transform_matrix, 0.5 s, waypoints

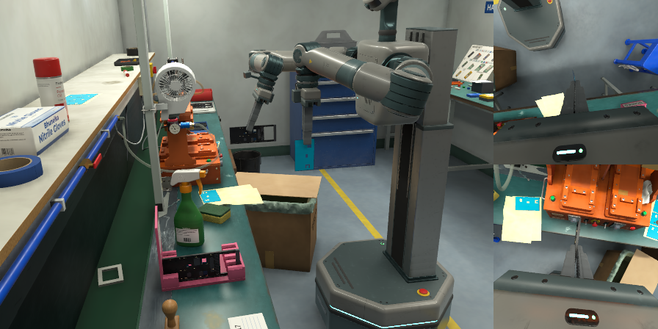R 570 -74 183, 37 -1 -93, 0 -100 1, 5. L 443 337 239, 0 1 -100, 1 100 1, 0. Base. Camera 784 1628 632, -11 -94 -33, -99 13 -3
right matrix: 0.928 0.001 0.373 0.570 0.004 -1.000 -0.008 -0.074 0.373 0.009 -0.928 0.183; gripper: 0.005
left matrix: -1.000 0.007 0.000 0.443 0.007 1.000 0.011 0.337 0.000 0.011 -1.000 0.239; gripper: 0.000
base: 0.000 0.000 0.000

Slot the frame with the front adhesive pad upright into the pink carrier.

right matrix: 0.929 0.003 0.371 0.570 0.007 -1.000 -0.010 -0.073 0.371 0.012 -0.929 0.183; gripper: 0.000
left matrix: -1.000 0.007 0.000 0.444 0.007 1.000 0.008 0.339 0.000 0.008 -1.000 0.237; gripper: 0.001
base: 0.001 0.095 -0.001
